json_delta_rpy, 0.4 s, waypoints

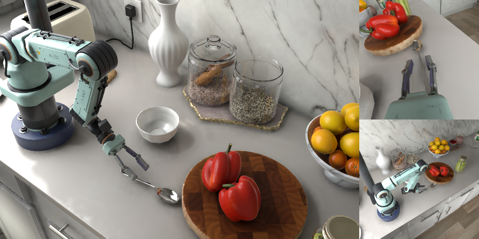R 346 22 42, 92 -7 -39, -7 -100 0, 31. Camera 807 -433 771, -44 61 -66, 81 59 1

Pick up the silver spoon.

{"arm": {"position": {"x": -29.9, "y": -4.5, "z": -28.3}, "rotation": {"roll": -0.1, "pitch": 0.0, "yaw": 0.1}}}
